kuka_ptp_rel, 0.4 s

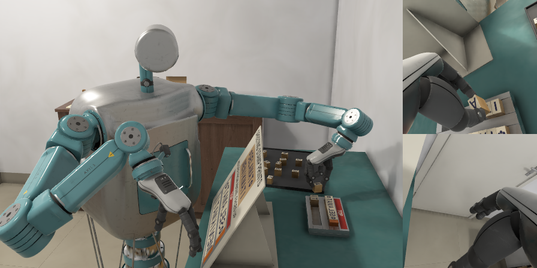R joints 66 50 -35 132 55 -107 55, 468 -239 176, 0 0 -100, 100 0 0, 96, tips 15 -12 123, 21 106 124, 4 106 125. L joints 83 56 -68 76 115 -105 -102, 463 345 87, 0 0 -100, 59 81 0, 9, tips 15 -30 124, 16 -63 125, 6 -44 63. Torso joints 260. Base. Camera 1032 -710 650, -68 66 -32, 71 71 -3

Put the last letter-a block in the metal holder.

R: PTP_REL {A1 0.27, A2 -0.11, A3 0.04, A4 -0.01, A5 0.14, A6 -0.24, A7 0.04}
L: PTP_REL {A1 5.39, A2 -6.56, A3 -9.27, A4 -4.13, A5 -0.05, A6 -3.80, A7 -12.32}
L: GRIP(0.0)
SET_torso({t1 -1.1})
